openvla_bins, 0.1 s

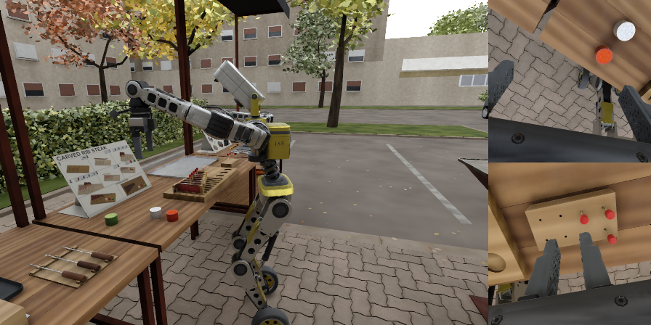R -127 -132 1885, 1 97 25, 29 -24 93, 22. L -347 -39 928, 1 97 26, -4 -26 97, 110. Base. Camera 518, -1 -97 -26

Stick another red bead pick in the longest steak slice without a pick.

129 135 132 128 129 128 51 128 128 128 128 128 128 255 128 128 128
